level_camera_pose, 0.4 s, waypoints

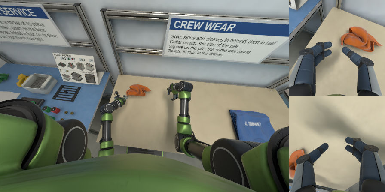R 240 754 431, 1 100 -1, 47 -1 -88, 43, tips 0 -31 146, 12 30 147, -12 30 147. L -202 746 418, -11 67 73, 98 -5 19, 26, tips 0 22 146, 12 -21 146, -12 -21 146. Base. Head 6 60. Camera 1698, 0 87 50, 100 0 0
R560688358501600499547499412043t500500500i500500500m500500500 L450686354489567573598495519026t500500500i500500500m500500500 B500500500 E500500

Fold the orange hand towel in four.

R526697381500600500548500412043 L456701361488560579599498516026t500501499 E499500
